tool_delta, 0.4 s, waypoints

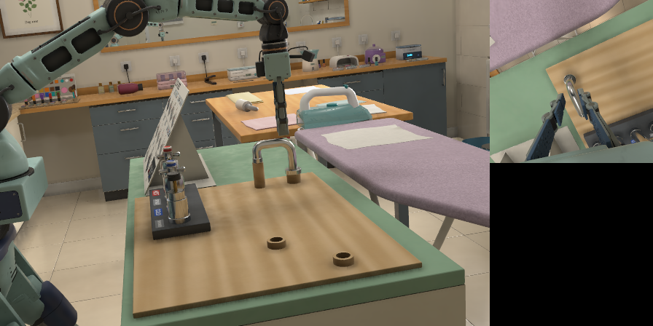R 67 274 1454, 1 100 0, 2 0 -100, 32. Base. Camera 436, -2 24 97, 99 10 0

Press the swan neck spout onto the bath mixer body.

R518499596500500500500
